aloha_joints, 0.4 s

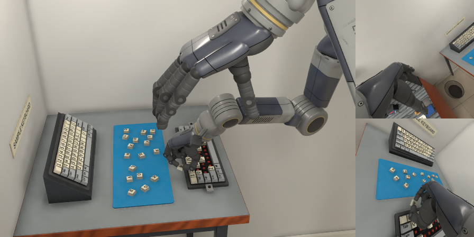R joints 30 14 -56 97 -19 -84 56, 481 -158 40, 0 0 -100, 87 -50 0, 5, tips 18 32 107, 18 59 108, 7 44 63, -10 42 57, -22 42 51. L joints 53 94 -36 99 75 -115 35, 454 274 474, 0 0 -100, -100 0 0, 96, tips 15 12 123, 21 -106 124, 4 -106 125, -12 -107 122, -28 -104 102. Torso joints 674. Base. Camera 498 743 750, -1 -85 -52, -100 1 0
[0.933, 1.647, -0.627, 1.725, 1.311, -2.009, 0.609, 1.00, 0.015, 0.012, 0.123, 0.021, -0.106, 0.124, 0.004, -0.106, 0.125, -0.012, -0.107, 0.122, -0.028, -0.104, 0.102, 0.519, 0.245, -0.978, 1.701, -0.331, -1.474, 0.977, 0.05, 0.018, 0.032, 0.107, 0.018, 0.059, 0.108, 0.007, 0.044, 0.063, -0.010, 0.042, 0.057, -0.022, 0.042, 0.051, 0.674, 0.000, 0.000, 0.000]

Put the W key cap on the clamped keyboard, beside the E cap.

[0.933, 1.647, -0.627, 1.726, 1.311, -2.009, 0.609, 1.00, 0.015, 0.012, 0.123, 0.021, -0.106, 0.124, 0.004, -0.106, 0.125, -0.013, -0.107, 0.122, -0.028, -0.104, 0.102, 0.285, 0.316, -0.865, 1.596, -0.423, -1.867, 1.583, 0.00, 0.018, 0.038, 0.104, 0.019, 0.054, 0.104, 0.007, 0.044, 0.063, -0.010, 0.042, 0.056, -0.021, 0.042, 0.052, 0.674, 0.000, 0.000, 0.000]
